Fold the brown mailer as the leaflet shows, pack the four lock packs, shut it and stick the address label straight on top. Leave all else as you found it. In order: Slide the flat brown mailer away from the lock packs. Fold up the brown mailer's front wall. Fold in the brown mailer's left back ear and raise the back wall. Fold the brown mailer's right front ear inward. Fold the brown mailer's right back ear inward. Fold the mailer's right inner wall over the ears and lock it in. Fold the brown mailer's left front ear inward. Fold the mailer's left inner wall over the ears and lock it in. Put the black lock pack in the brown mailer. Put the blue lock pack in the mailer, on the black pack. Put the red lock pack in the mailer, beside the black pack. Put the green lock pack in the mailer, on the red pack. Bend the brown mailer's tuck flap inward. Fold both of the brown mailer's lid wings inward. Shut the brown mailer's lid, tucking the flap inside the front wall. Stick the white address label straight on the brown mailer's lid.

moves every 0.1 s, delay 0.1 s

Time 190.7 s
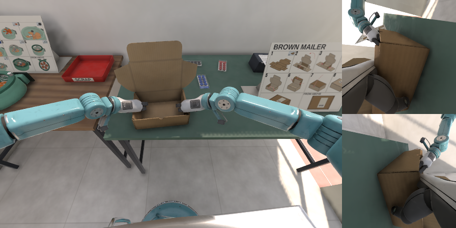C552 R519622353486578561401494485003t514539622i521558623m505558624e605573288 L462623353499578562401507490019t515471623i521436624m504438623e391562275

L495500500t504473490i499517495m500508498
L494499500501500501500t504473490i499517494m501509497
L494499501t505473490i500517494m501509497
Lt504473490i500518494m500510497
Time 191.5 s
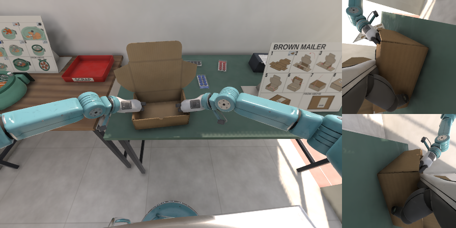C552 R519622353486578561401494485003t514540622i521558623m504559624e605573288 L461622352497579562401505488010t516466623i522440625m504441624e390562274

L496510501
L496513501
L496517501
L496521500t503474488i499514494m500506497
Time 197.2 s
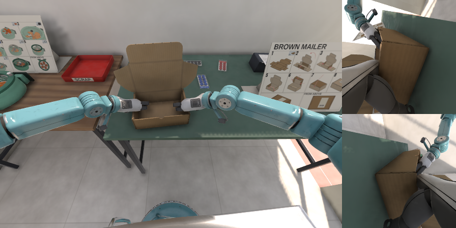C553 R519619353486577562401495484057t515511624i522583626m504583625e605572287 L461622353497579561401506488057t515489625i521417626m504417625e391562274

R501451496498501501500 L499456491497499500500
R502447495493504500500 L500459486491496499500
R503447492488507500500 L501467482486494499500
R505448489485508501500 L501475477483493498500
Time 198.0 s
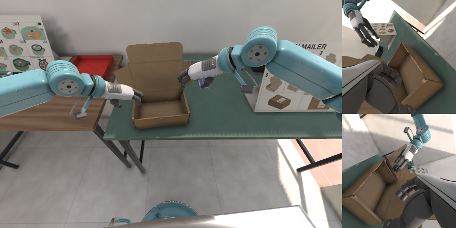C553 R523578344491591540401489503057t515511624i522583626m504583625e610555291 L460598336495595531404504473057t515489625i521417626m504417625e384549272

R508451484485510504500e503475503 L500486470482493496500
R508451484485510505500 L500487470482493496500e494490494
R508450484485509505500 L500488470482494495500e494490493
R509450483485509506500 L500491478487496496500
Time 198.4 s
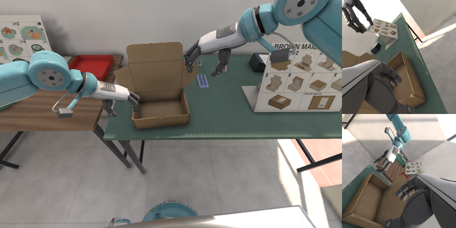C553 R527554335489598519403485521057t515511624i522583626m504583625e612542292 L461591320500600503408501462057t515489625i521417626m504417625e381543268

R508451483486510506500 L500497490
R506466489490507505500
R503485495
hold
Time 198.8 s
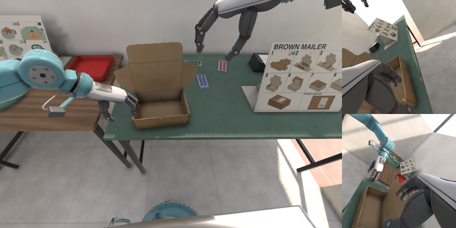C553 R529540330484598506407483533057t515511624i522583626m504583625e612536292 L461590317501600497408500460057t515489625i521417626m504417625e380543268

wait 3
L500499500
R499500500 L500499499
hold
hold
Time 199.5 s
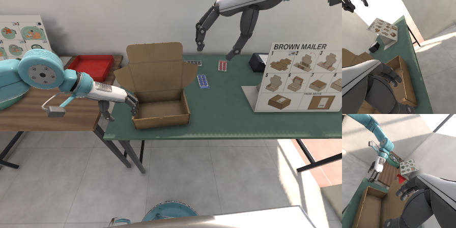C553 R529540330484598506407482533057t515511624i522583626m504583625e612536292 L461590317501600497408500461057t515489625i521417626m504417625e380543268

hold
B500499501
B502497508
B505493519
B507489531
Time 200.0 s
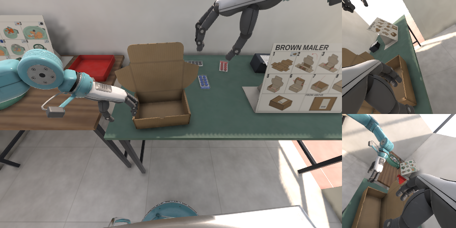C552 R529540330484598506407482533057t515511624i522583626m504583625e613536291 L461590317501600498408500460057t515489625i521417626m504417625e380543268

B510485542
B513482552
R500500500 B515479560
B517477566
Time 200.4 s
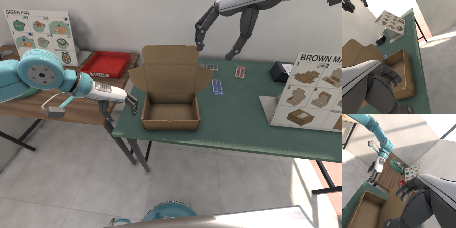C553 R529540330484598506407483533057t515511624i522583626m504583625e612536292 L461590317501600498408500460057t515489625i521417626m504417625e380543267

B518475571
B519474575
B519473576
B519474575
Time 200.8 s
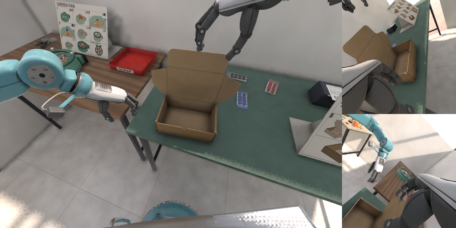C553 R529540329484598506407483533057t515511624i522583626m504583625e613536288 L461590317501600498408500460057t515489625i521417626m504417625e381543270

B518475572
R500500500500501500500 B517477567
B515479561
R500500500500500500500 B513482553
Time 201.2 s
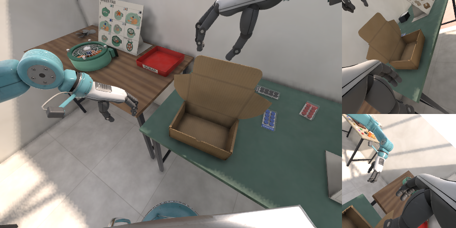C553 R529540329484598506407483533057t515511624i522583626m504583625e612536292 L461590317501600498408500460057t515489625i521417626m504417625e380543267

B510485543
B507488533
B505492521
B502497510
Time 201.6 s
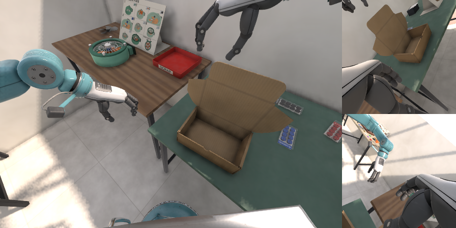C553 R529540330484598506407483533057t515511624i522583626m504583625e612536292 L461590317501600498408500460057t515489625i521417626m504417625e380543267

hold
hold
hold
hold
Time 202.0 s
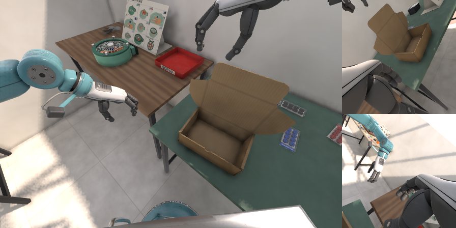C552 R529540330484598506407483533057t515511624i522583626m504583625e612536293 L461590317501600498408500460057t515489625i521417626m504417625e380543268

R500500500
hold
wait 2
R520491503500507499500t500496500i500504500m500504500
R540482506499514499500t500490500i500509500m500510500
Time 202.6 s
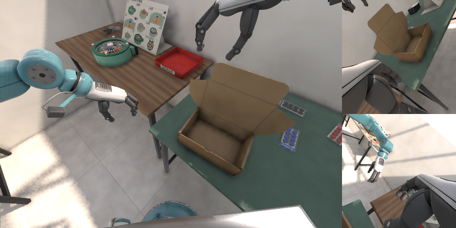C553 R530540330484599506407483534057t515511624i522583626m504583625e614536291 L461590317501600497408500460057t515489625i521417626m504417625e380543267

R551481507499518499500t500490500i499509500m500510500
R552487507499518498500
R552496508499518498500i500502500
R553503508499517498500
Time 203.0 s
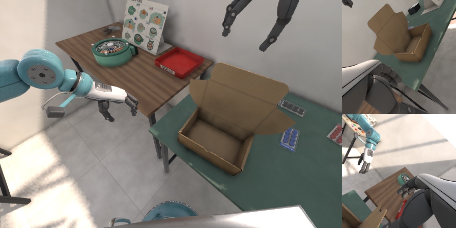C553 R548534332487599508417485554076t515501624i521593626m504593625e621533284 L461590317501600498408500461057t515489625i521417626m504417625e380543268

R553510508499517498500
R552514508499517498500
R552515508499518498500
R552515508498518498500
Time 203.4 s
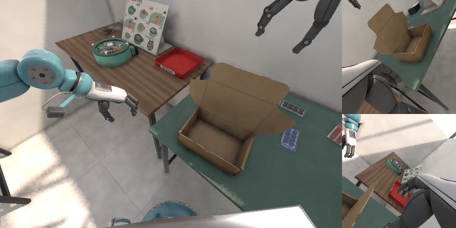C553 R570537336491599509433487573078t515500624i521593626m504594625e629535271 L461590317501600497408500460057t515489625i521417626m504417625e380543267

R552515508498518499500
R551515508499517499500
R551515508499517499500
R551515508498518498500
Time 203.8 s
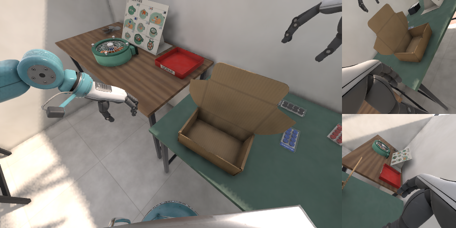C553 R592543339495599509454490588078t515500624i521593626m504594625e634536260 L461590317501600497408500460057t515489625i521417626m504417625e380543267

R552515508498518499500
R552515508498518499500
R552515508499517499500
R551515508499517499500
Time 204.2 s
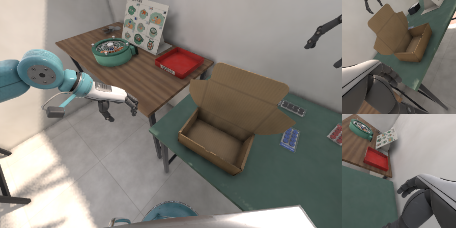C553 R614549343498600506478493597078t515500624i521593626m504594625e636536254 L461590317501600497408500460057t515489625i521417626m504417625e380543267

R550518508498518499500
R549521508498518499500
R545528507498518499500
R539535506499517500500
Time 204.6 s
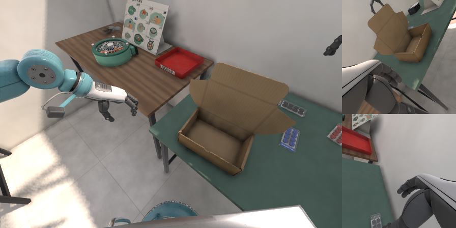C553 R636557346499600504503496600078t515500624i521593626m504594625e636536253 L461590317501600497408500460057t515489625i521417626m504417625e380543267

R532543505499517500500
R526548504498518500500
R522550504498518500500
R520551504499517500500
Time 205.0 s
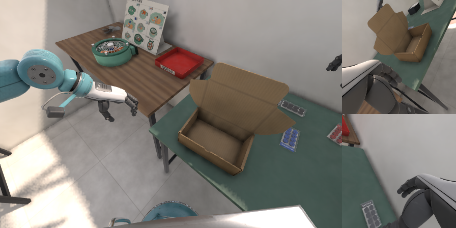C553 R651577348499600501531499595078t515500624i521593626m504594625e636539254 L461590317501600498408500460057t515489625i521417626m504417625e380543268

R520551504499517500500
R520551504499518500500e496509514
R520551504499518500500
R518546503499516500500
